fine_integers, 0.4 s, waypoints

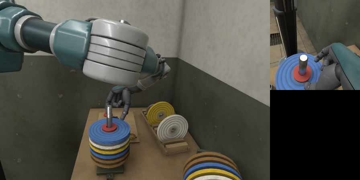R 362 -202 220, -40 -19 -90, -43 90 0, 36, tips 15 12 125, 15 82 125, 6 43 74, -10 40 66, -21 39 59. Base. Camera 135 -718 527, 48 80 -36, 86 -50 4
36248,-20207,21966,5960,-26252,1396,3564,1475,1183,12483,1461,8190,12543,645,4303,7364,-1017,4035,6577,-2130,3919,5908,0,0,0

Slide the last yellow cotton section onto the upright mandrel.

40860,-18024,22658,5210,-27838,1821,1119,1481,2863,12490,1462,6485,12552,647,4303,7350,-1026,4077,6581,-2104,3931,5909,0,-3,-1
